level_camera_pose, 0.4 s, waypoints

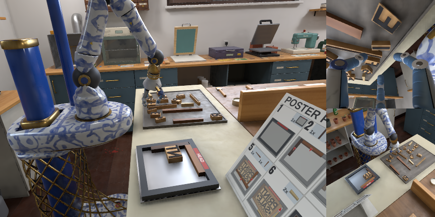R -85 377 1026, -18 93 32, -98 -19 -1, 69, tips 0 -42 147, 37 21 147, -37 21 146. Base. Camera 452, -2 39 92, 100 4 0
R479594507482593532402481499069t500500500i500500500m500500500 B500500500

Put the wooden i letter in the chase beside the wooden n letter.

R479596506482593532402481498069
